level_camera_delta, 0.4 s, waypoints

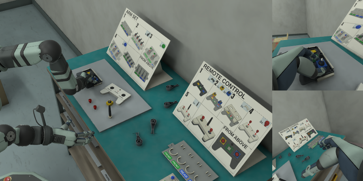R -197 836 748, 42 40 81, 85 13 -51, 81, tips 13 -10 103, 18 89 104, 3 90 105, -11 90 102. L -223 1070 1304, 64 62 44, 55 2 -83, 12, tips 12 -23 104, 13 -57 105, 5 -38 52, -8 -36 47. Base. Camera 1099, 0 66 75, 100 0 0

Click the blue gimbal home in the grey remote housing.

R500500500500500500500 L500500500500500500503t500502500i500498500m500501501r500500500 B500500500
